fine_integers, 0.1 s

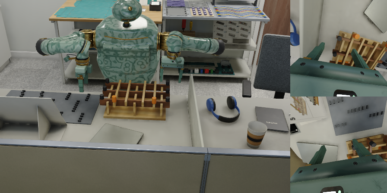R 537 -177 219, 4 -3 -100, -100 1 -4, 85. L 459 262 228, 14 -6 -99, 5 -100 6, 85. Base. Camera 1905 208 1007, -85 -5 -52, -6 100 1
53731,-17728,21888,-22031,22299,-810,8494,45902,26169,22817,30729,835,2096,8500,0,0,0

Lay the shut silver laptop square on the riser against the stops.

53705,-17749,20047,-22041,22292,-800,8494,45931,26200,20886,30737,825,2083,8500,3,16,-7
